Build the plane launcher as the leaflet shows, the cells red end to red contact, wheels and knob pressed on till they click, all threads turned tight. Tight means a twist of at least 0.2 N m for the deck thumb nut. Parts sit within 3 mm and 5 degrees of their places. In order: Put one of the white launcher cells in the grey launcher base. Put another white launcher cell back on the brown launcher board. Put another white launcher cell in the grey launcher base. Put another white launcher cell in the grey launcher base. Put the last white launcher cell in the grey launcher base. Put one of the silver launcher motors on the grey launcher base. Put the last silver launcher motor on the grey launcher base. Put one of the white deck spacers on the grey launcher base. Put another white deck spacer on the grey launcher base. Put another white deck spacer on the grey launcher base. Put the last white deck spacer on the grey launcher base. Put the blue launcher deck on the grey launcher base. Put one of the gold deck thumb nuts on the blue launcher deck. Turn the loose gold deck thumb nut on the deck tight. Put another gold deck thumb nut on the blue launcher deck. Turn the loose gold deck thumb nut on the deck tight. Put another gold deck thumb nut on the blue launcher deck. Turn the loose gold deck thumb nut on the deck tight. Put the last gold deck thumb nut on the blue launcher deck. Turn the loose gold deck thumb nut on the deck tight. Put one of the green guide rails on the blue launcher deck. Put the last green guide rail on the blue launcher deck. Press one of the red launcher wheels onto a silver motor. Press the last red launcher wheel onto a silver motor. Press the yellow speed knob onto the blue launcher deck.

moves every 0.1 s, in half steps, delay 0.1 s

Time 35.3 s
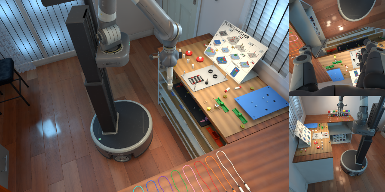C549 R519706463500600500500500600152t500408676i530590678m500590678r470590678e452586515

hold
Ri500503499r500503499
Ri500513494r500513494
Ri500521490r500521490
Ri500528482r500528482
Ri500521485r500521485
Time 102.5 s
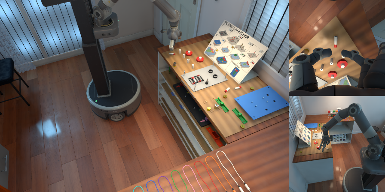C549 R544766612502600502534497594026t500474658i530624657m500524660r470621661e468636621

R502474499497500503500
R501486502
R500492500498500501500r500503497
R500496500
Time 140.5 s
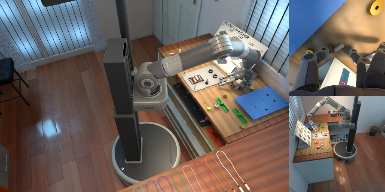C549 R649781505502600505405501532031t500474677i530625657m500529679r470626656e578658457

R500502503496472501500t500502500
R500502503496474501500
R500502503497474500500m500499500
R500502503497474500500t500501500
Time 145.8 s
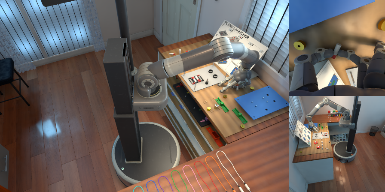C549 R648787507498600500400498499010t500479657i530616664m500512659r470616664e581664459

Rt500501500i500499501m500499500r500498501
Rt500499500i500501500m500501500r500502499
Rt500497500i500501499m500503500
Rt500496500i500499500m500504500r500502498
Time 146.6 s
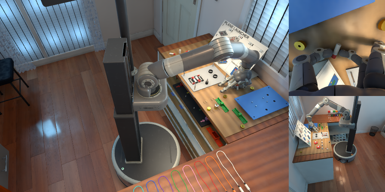C549 R648786506498600500400498499017t500476657i530615665m500516659r470616665e581664460

hold
Ri500503497r500499500
Ri500502497r500499501
Ri500502497
Rt500505501i500510491m500497501r500508494
Ri500509492m500496501
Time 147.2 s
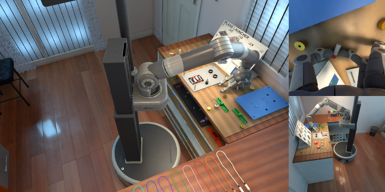C549 R648787506498600500400498499016t500477657i530616664m500517659r470617663e581664460

Rt500505501
Rt500502500m500501500
Rt500501499i500504496m500498498r500500499
Rt500502498i500500499m500495497r500497503
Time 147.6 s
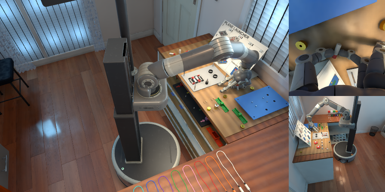C549 R649787506500600500400500499011t500480658i530620661m500515660r470623658e581663460

Ri500496503r500493506
Ri500495504r500493505
Rt500503499i500494504m500496499r500492506
Ri500495504
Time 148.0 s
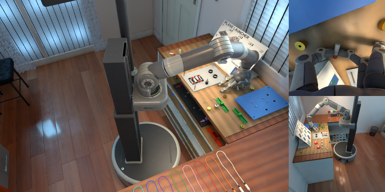C549 R648787506499600500400499499009t500481657i530617663m500513659r470619662e581663460

R503502500i500495504r500492506
R503496500t500503499
R503488500r500492506
R503476500t500503499m500496499r500494504
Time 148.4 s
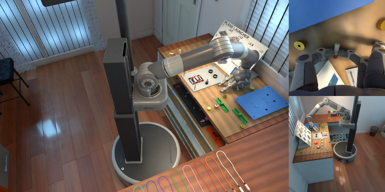C549 R648786507498600500400498499008t500481658i530615666m500513659r470614666e581663460

R498462501i500498501m500496498
R481442508500496500500
R462430517500494500500t500503499m500495498r500498501
R434436527500490503500i500497502r500497502
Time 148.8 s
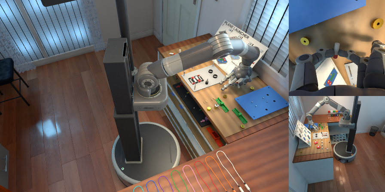C549 R646778507500600500400500498007t500482658i530610669m500513660r470608670e577657459

R411450537500484506500i500495503r500497502e463446497
R400468543500482506500
R396482544498482507500
R393492547498482507500t500504499i500497501
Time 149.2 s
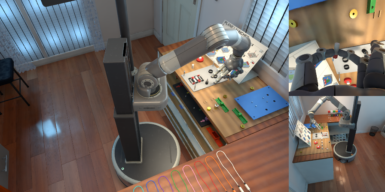C549 R628766515498600500401498487007t500482658i530606671m500512660r470605672e569644458

R391500548498482507500
R393510547498480507500i500497502
R397518543498482507500t500503498i500496502
R410530540500484506500
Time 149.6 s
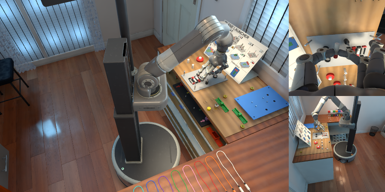C549 R604766525494600497404493473007t500482658i530603672m500512660r470605672e563637463

R429542531498488504500
R459544519
R484538509501498502500
R493524504501498502500
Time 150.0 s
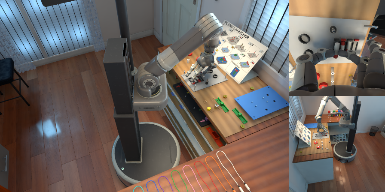C549 R589775532492600495407491465007t500482658i530600674m500512660r470605672e564639470

R497512503
R500506503
R498506501
hold
